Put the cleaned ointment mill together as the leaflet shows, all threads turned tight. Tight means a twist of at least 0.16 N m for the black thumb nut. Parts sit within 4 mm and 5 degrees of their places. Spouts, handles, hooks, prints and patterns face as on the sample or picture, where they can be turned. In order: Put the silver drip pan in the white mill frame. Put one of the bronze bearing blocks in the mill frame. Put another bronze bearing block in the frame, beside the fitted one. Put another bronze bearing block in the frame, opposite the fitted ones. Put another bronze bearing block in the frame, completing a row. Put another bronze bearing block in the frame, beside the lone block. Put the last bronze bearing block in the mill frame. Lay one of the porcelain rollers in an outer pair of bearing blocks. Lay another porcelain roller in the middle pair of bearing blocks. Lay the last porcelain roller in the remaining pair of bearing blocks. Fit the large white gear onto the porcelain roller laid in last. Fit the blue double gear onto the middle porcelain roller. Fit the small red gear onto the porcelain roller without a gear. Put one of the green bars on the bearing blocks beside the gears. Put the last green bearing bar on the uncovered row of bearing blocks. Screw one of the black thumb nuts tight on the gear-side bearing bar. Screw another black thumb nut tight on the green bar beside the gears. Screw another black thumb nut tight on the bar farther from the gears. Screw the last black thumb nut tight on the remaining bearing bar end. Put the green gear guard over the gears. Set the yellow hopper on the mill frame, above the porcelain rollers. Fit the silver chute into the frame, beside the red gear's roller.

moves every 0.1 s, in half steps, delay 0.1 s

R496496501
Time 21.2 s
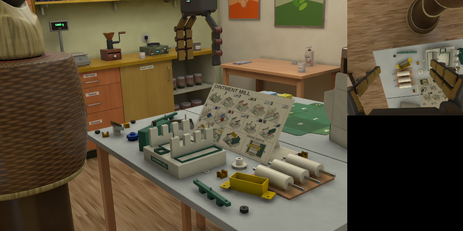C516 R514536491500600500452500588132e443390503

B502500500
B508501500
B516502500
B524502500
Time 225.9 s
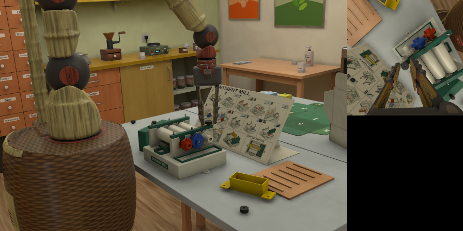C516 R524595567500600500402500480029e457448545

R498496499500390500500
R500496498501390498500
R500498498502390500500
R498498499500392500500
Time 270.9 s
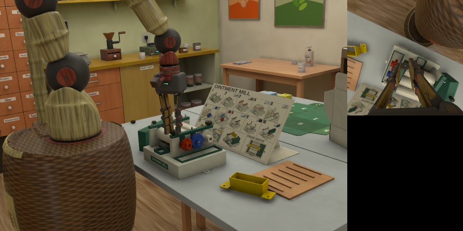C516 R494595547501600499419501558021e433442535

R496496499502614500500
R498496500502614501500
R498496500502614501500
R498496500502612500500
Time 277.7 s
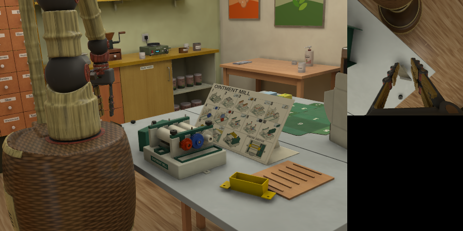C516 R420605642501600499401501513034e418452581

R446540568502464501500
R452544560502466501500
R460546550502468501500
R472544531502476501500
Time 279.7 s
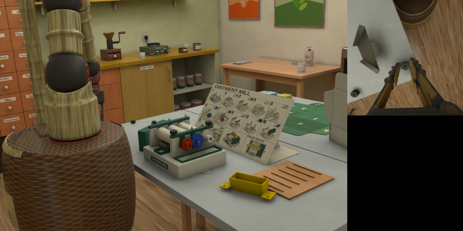C516 R406629659500600500403500477022e412470604

hold
hold
hold
hold
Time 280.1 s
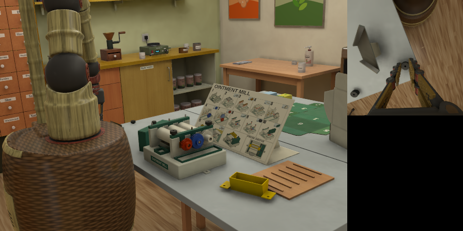C516 R406629659500600500403500477022e412470604

hold
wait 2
R503474495500496500500
R507452488500490500500
R522438470500478500500
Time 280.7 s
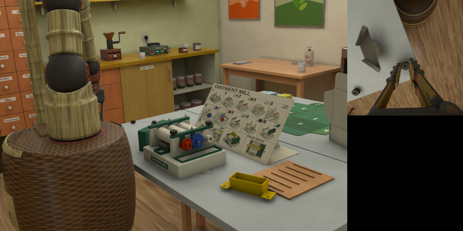C516 R407624659500600500403500474021e412467600

R538440450500468500500
R549444437500462500500
R552450433500462498500
R554454432500462498500
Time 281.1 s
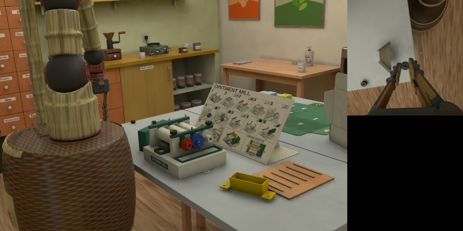C516 R417612646499600501413500450021e418456587

R554458432498462499500
R556460430498462499500
R556462430500462498500
R555464428500460498500
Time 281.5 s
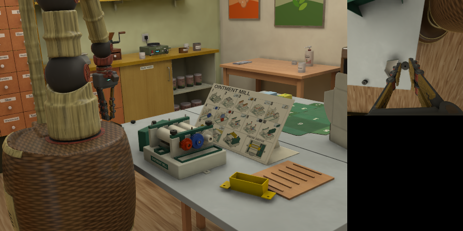C516 R429604632499600501431500428021e423449572

R557464427498460499500
R557466427498462499500
R557468427500462498500
R559468427500462498500
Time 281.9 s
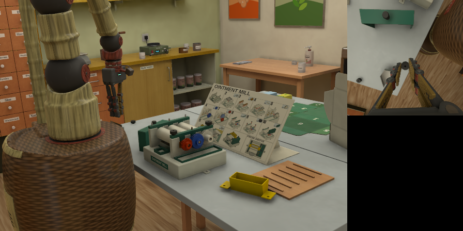C516 R439598619499600501452500413021e425445560

R559468427497462497500
R559472427497462497500
R559474427500462498500
R561474424500462498500
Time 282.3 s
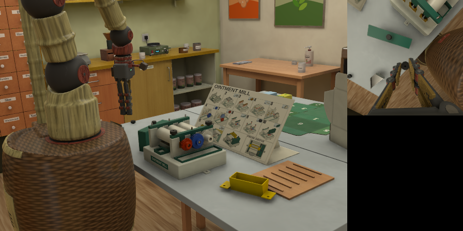C516 R452592603499600501478501402021e424441546

R560476422497462497500
R561480424497462497500
R561484424498462499500
R559490427498462499500
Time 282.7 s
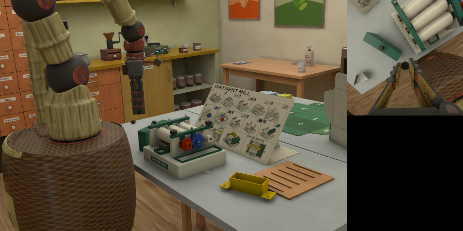C516 R464588588499600501506501400021e421440536

R552500433497466497500
R536514453497474497500
R520524473498484499500
R509516488498492499500
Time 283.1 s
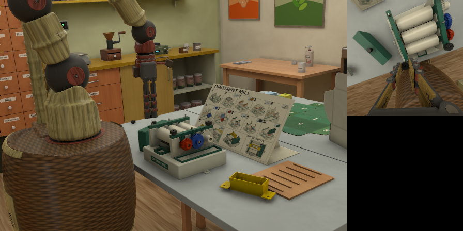C516 R474590576500600500528500404021e421440535

R503504495
hold
hold
hold
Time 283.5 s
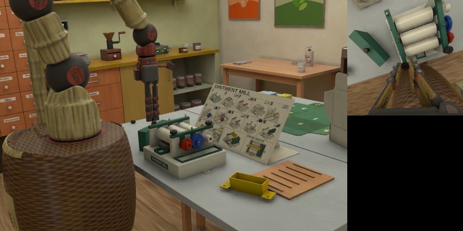C516 R474591575500600499530499405021e423440536

R500502498
R500506498
R500508498
R500506498
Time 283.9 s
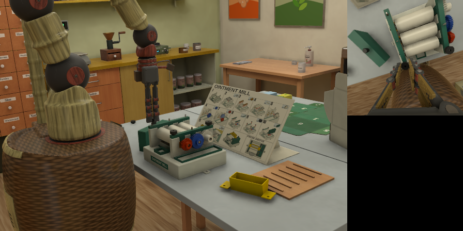C516 R475593575500600499530499405021e424440537

R499506496
R499506496
R500508498
R500508498
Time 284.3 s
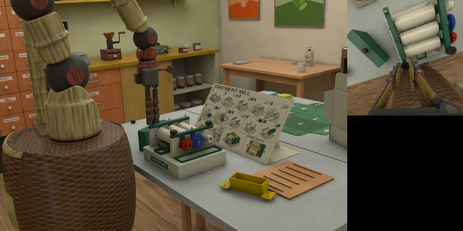C516 R475595575500600500530500405021e425441538

hold
R500498498
hold
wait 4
R499498496502544500500
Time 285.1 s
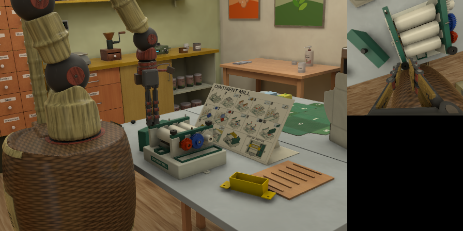C516 R475595575500600499530499405021e426441539

R499498496502590500500
R499498496500608500500
R499498496500608500500
R499498496502608500500
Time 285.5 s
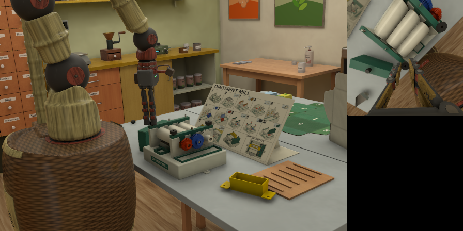C516 R475595575500600500460500409021e426441538

R499498496502608500500
R499498496500608500500
R499496496500608500500
R499496496502608500500
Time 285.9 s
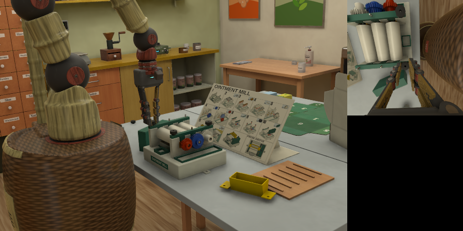C516 R475595575500600500410500456021e426441539

R499496496502610500500
R499496496500610500500
R499496496500608500500
R499496496500608500500
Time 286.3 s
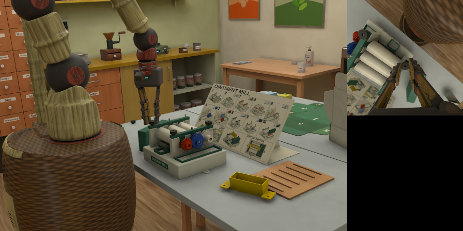C516 R475595575500600500410500544021e426441538

R497496497500608500500
R498496499500608500500
R498496499500608500500
R498496499500608500500
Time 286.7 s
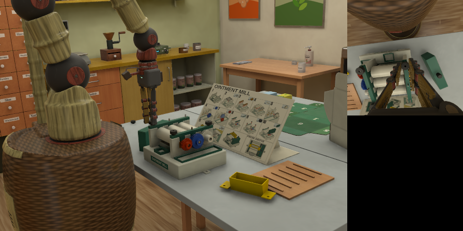C516 R475595575500600500460500592021e426441538

R500496498500610500500
R500496498500610500500
R500496498500608500500
R500496498502608500500
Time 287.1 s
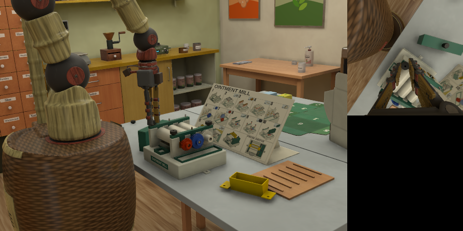C516 R475595575500600500548500588021e426441539

R500496498500608500500
R500496498500608500500
R500496498502608500500
R500496498500610500500
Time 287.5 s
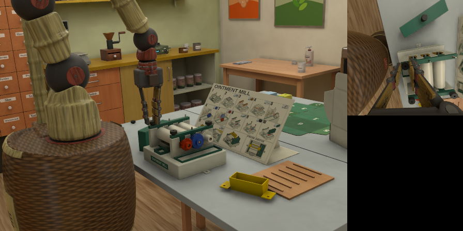C516 R475595575500600500597500526021e426441538

R500496498500610500500
R500496498500608500500
R500496498500600500510
R500496498500564500508
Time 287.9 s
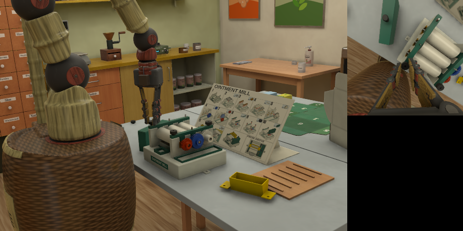C516 R474595575500600500586500450021e426441539

hold
hold
R499498496500492500500
R500498498500454500500
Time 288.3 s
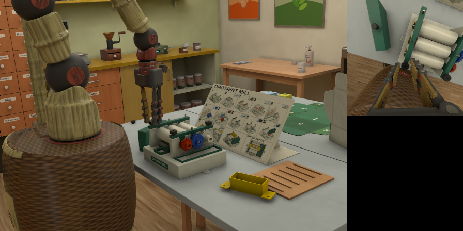C516 R475595575500600500582500443029e426441539

R500498498500414500500
R500496498502394500500
R497496497502390500500
R499498496500390500500
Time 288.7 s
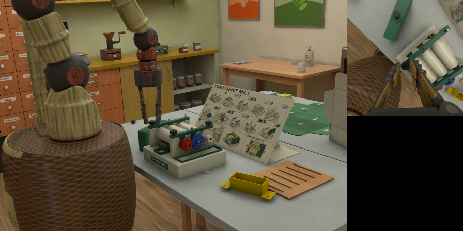C516 R475595575500600500599500510029e426441538

R500498498500390500500
R500498498500390500500
R500496498500390500500
R499496496500392500500
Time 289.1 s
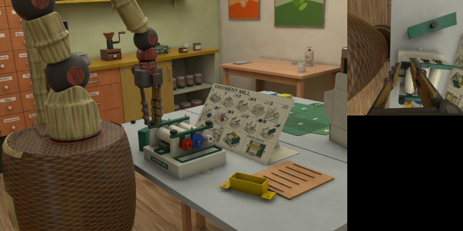C516 R475595575500600500560500580029e426441539

R500498498500392500500
R500498498500390500500
R500498498500390500500
R499496496500390500500
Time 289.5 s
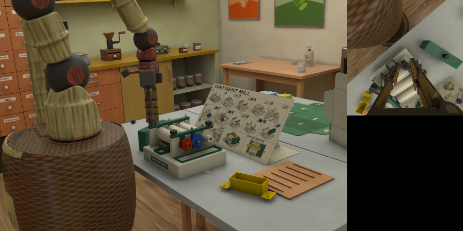C516 R475595575500600500494500600029e426441539

R499498496500390500500
R500498498502390500500
R500498498500390500500
R500496498500390500500
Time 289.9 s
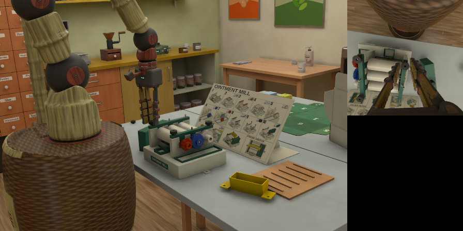C516 R475595575500600500417500555029e426441539

R500496498500390500500
R500498498500390500500
R500498498500390500500
R500498498500390500500
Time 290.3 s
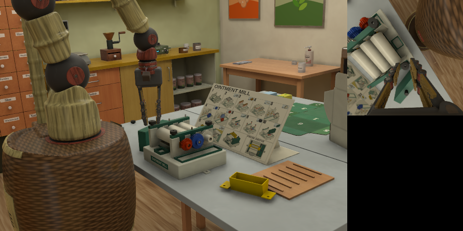C516 R475595575500600500401500487029e426441539

R499496496502392500500
R497496497502392500500
R498498499500390498500
R500498498500390498500
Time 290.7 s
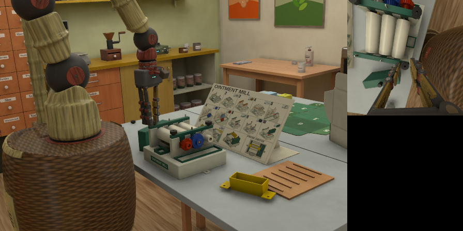C516 R474595575500600500450500413029e426441538

R500498498500390500500
R500496498500390500500
R500496498500398500482
R500496498500436500500
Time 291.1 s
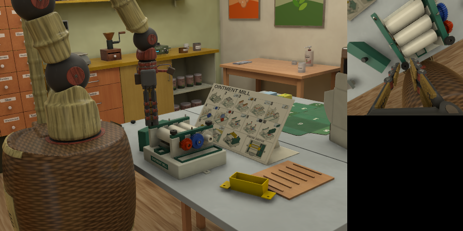C516 R475595575501600500518500402029e426441539

hold
hold
R499498496500500500500
hold
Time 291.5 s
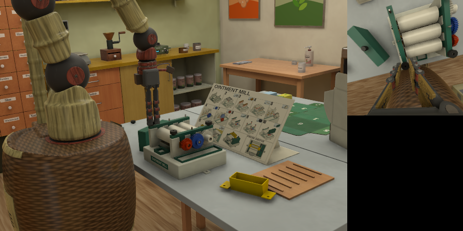C516 R475595576500600500536500407022e426441539

hold
hold
hold
R499498496500546500500
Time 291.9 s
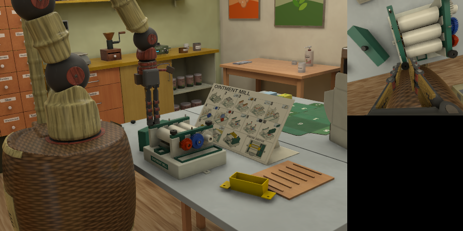C516 R475595576500600500537500407021e426441539

R499498496500592500500
R499498496502610500500
R499498496502610500500
R499498496500610500500
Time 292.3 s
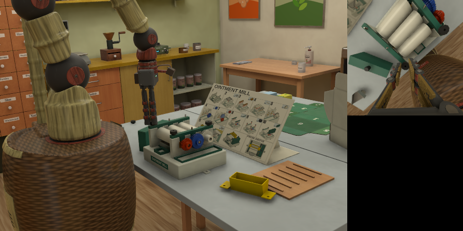C516 R475595575500600500465500406021e426441539

R499498496500612500500
R497498497502612500500
R497498497500610500500
R497498497500610500500
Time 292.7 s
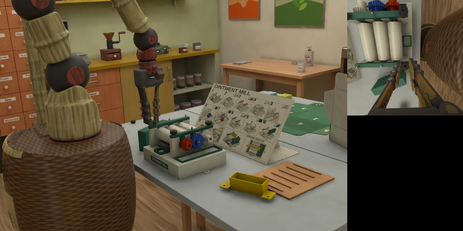C516 R475595575500600500412500453021e426441539

R497498497500610500500
R498498499500610500500
R498498499502610500500
R498498499502610500500
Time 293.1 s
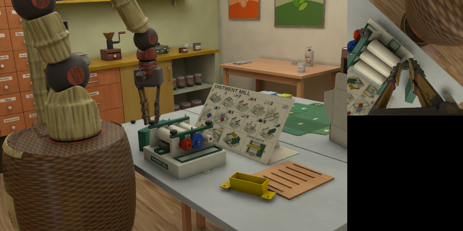C516 R475595575500600500405500532021e426441539

R498498499500610500500
R498498499500610500500
R500498498500610500500
R500498498500610500500
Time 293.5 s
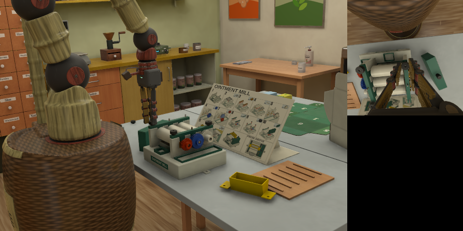C516 R475595575500600500468500595021e426441539

R500498498500610500500
R500496498502610500500
R500496498500610500500
R500496498500610500500
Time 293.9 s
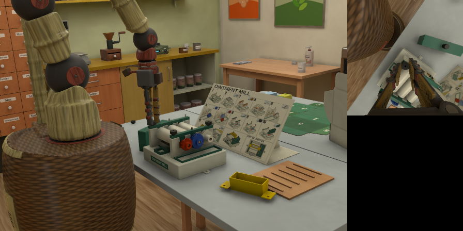C516 R474595575500600500547500588021e426441539

R500496498502610500500
R500496498500610500500
R501496498500610500500
R501496498500610500500
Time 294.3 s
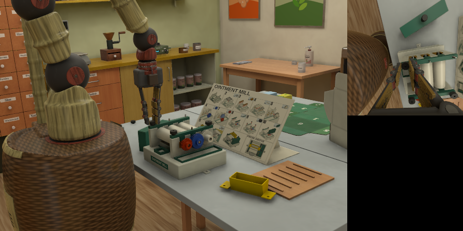C516 R474595575500600500597500526021e426441539

R501496498500610500500
R501496498500610500500
R501496498500602500510
R501496496500564500508
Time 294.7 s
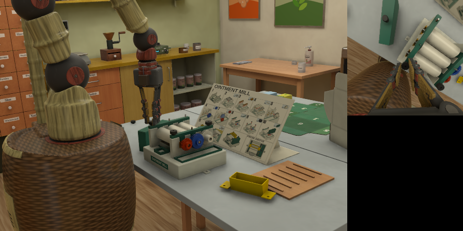C516 R474595575500600500586500449021e426441539

hold
hold
R500498498500492500500
R498498499500454500500
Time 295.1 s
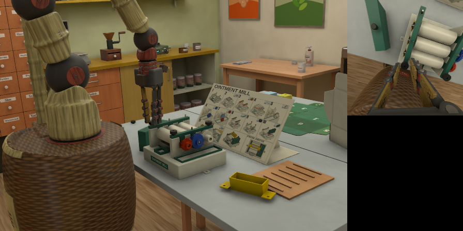C516 R475595575500600500581500442029e426441539

R498498499500414500500
R498496499500396500500
R500498498500392500500
R500498498500390500500
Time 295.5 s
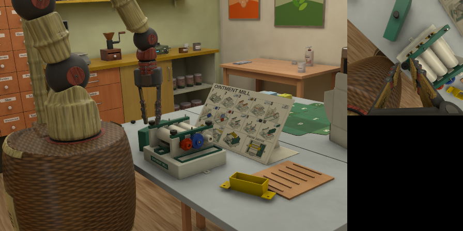C516 R475595575500600500600500509029e426441539

R499498496500390500500
R499496496500390500500
R500496498500390500500
R500498498500390500500
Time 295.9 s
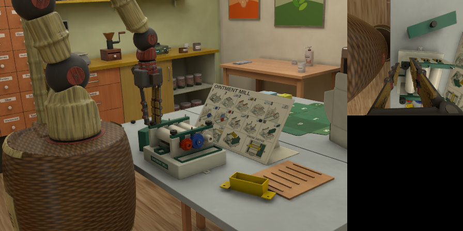C516 R475595575501600500562500579029e426441539

R500498498500390500500
R499498496500390500500
R500496498500390500500
R500496498500390500500
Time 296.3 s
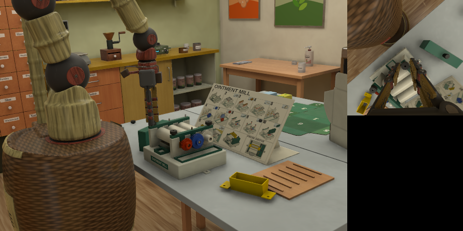C516 R475595575501600500484500599029e426441539

R500498498500390500500
R500498498500390500500
R500498498500390500500
R500496498500390500500
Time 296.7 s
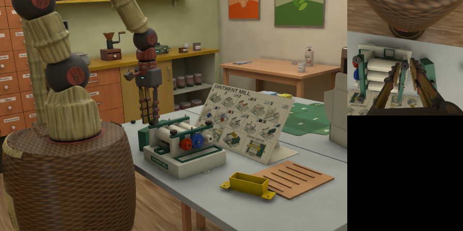C516 R475595575501600500417500556029e426441539

R499498496500390500500
R499498496500392500500
R500498498500392500500
R500496498500390500500
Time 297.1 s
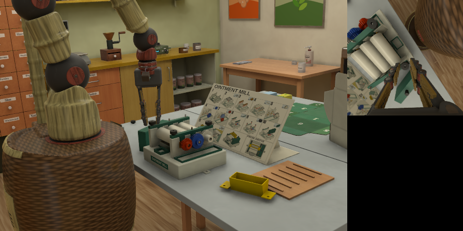C516 R475595575500600500402500479029e426441539

R500496498500390500500
R500498498500390500500
R500498498500390500500
R497498497500390500500
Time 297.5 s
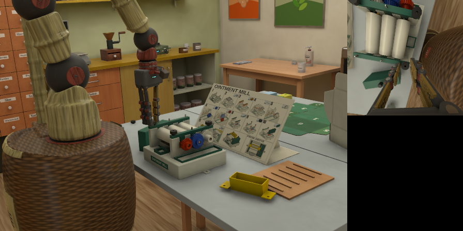C516 R475595575500600500441500420029e427441539

R497496497502390500500
R500496498502390500500
R500498498500398500482
R500498498500436500500
